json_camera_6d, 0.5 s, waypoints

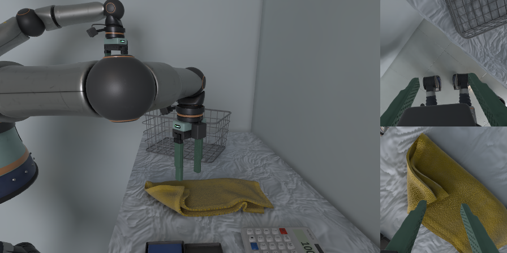R -4 116 669, -3 96 26, 69 -17 70, 55. L -259 -168 924, -3 96 26, 76 19 -62, 80. Camera 361, 3 -96 -26
{"right": {"position": [-0.004, 0.116, 0.669], "rotation": [-0.724, -0.199, 0.661, 0.689, -0.174, 0.703], "gripper": 0.055}, "left": {"position": [-0.259, -0.168, 0.924], "rotation": [0.644, -0.182, 0.743, 0.764, 0.191, -0.616], "gripper": 0.080}}

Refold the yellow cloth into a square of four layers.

{"right": {"position": [-0.012, 0.115, 0.667], "rotation": [-0.753, -0.197, 0.628, 0.657, -0.176, 0.733], "gripper": 0.058}, "left": {"position": [-0.259, -0.167, 0.924], "rotation": [0.645, -0.183, 0.742, 0.764, 0.191, -0.616], "gripper": 0.080}}
